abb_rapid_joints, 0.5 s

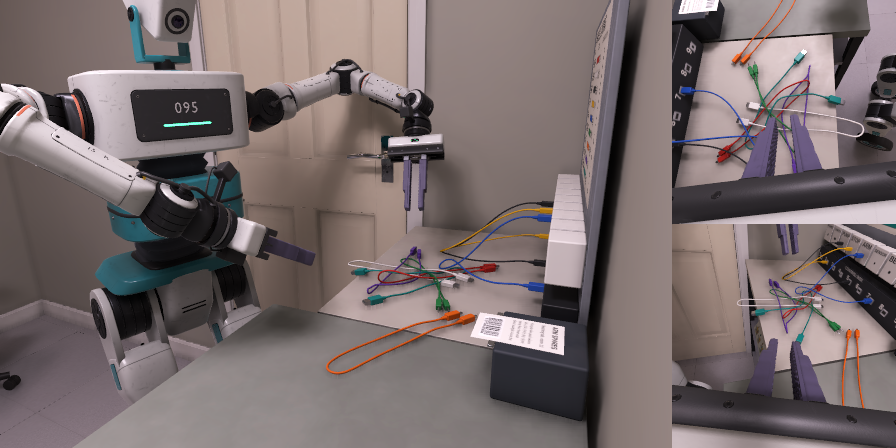R joints 106 30 -134 106 22 19 -119, 425 56 928, 0 87 -50, 100 0 0, 19. L joints 15 106 -29 108 -50 53 115, 413 397 955, 31 -44 -85, -87 -49 -6, 19. Torso joints 351. Base. Camera 1013 -391 1193, -71 64 -27, 68 73 -4
T_ROB_R: MoveAbsJ [105.9,29.9,-133.7,105.6,22.0,19.4,-118.8], vmax, fine, tool0;
T_ROB_R: g_MoveTo 19.2;
T_ROB_L: MoveAbsJ [15.2,106.3,-28.5,108.0,-50.1,52.9,115.4], vmax, fine, tool0;
T_ROB_L: g_MoveTo 19.5;
Set_torso [351.5];
Set_base [0.0,0.0,0.0];

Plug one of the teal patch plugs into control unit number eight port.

T_ROB_R: MoveAbsJ [105.6,29.8,-133.6,105.5,22.0,19.4,-118.9], vmax, fine, tool0;
T_ROB_L: MoveAbsJ [39.1,97.4,-53.7,104.9,-48.1,49.3,116.2], vmax, fine, tool0;
Set_torso [352.8];
